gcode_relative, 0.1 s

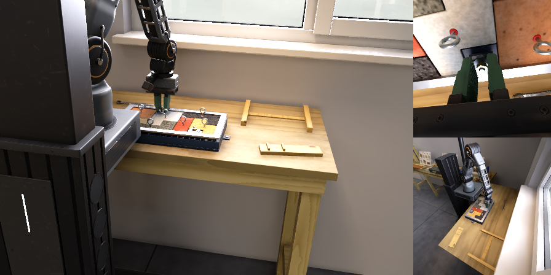R 371 -116 63, 0 0 -100, 0 100 0, 16. Base. Camera -794 -443 497, 90 14 -41, 17 -99 4

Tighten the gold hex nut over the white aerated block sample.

G91 G1 X0.0 Y0.0 Z0.0 A0.0 B0.0 C0.0 S27.1
